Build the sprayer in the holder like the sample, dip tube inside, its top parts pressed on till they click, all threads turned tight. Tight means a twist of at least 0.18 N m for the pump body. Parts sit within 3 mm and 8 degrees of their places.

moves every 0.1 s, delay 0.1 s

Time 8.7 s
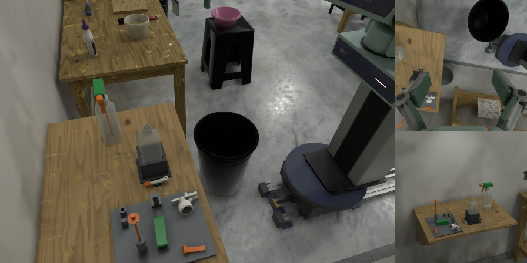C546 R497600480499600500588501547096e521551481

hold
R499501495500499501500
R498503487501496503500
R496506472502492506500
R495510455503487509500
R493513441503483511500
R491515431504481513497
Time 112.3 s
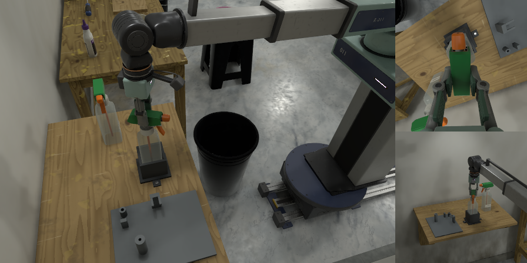C546 R467630392499600500476500403026e490576402

R499501500500557500500
R499501500499559501500
R500501500499559501500
R500501500499552501500
R500501500500543500500
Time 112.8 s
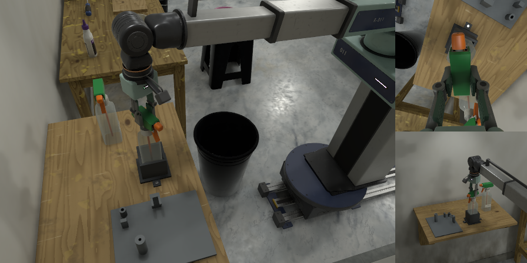C546 R467630392499600500418499443026e490576402

R500501500500532500500
R500501500500523500500
hold
R500501500500508500500
hold
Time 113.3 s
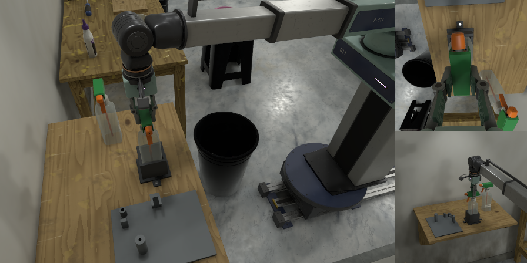C546 R467630392499600500403500476026e490576402

hold
hold
hold
R500501500500502500524
hold
hold
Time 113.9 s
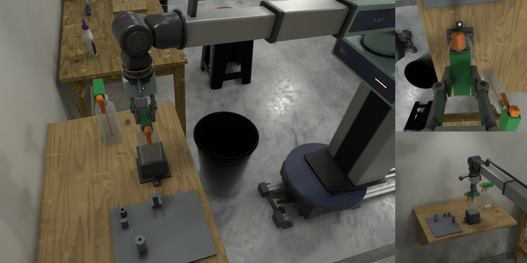C546 R467630392500600500403500477026e489576402

hold
hold
hold
R500496500
R500491500
R501482501499500501500
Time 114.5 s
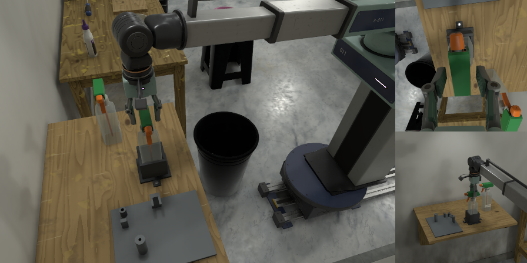C546 R467630392500600500402500479050e489575402

R504472502499500503500
R512465506497500506500
R522462511495500510500
R533463516493500514500
R541466520491500518500
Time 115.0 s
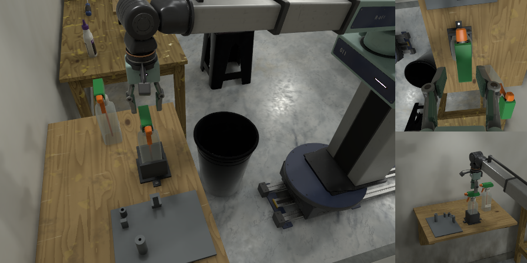C546 R471619394493600497403493479050e499565407

R544469522490500520500
R545471522490500521500
R539475519491500518500
R531481515493500514500
R520487510496500509500
